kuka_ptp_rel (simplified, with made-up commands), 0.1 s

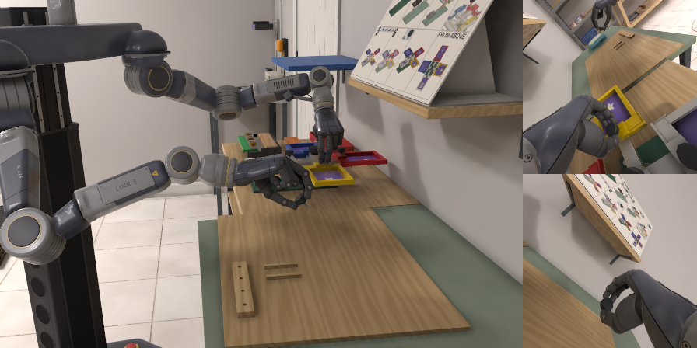R joints 23 43 -63 89 9 -31 22, 631 36 162, 63 29 -72, 56 47 68, 18, tips 15 29 124, 24 62 125, 6 62 125, -10 43 56, -22 42 51. L joints 75 70 -61 58 93 -92 -73, 468 496 107, 0 0 -100, -61 79 0, 17, tips 15 -30 124, 24 -63 125, 6 -62 125, -10 -41 57, -22 -41 52. Torso joints 535. Base. Camera 1069 -808 517, -50 81 -31, 85 52 -2

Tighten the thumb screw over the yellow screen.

R: PTP_REL {A1 0.03, A2 -0.03, A3 0.00, A4 0.10, A5 -0.03, A6 -0.05, A7 0.00}
R: GRIP(3.5)
L: PTP_REL {A1 -1.61, A2 0.80, A3 0.07, A4 -2.70, A5 0.21, A6 -2.22, A7 -4.43}
L: GRIP(2.8)
L: SET_thumb({thumb_x -0.6, thumb_y 14.3, thumb_z 6.0})
L: SET_index({index_x 1.3, index_y -6.9, index_z 2.6})
L: SET_middle({middle_x 0.2, middle_y -6.5, middle_z 3.1})
L: SET_ring({ring_x 1.1, ring_y 1.0, ring_z 0.5})
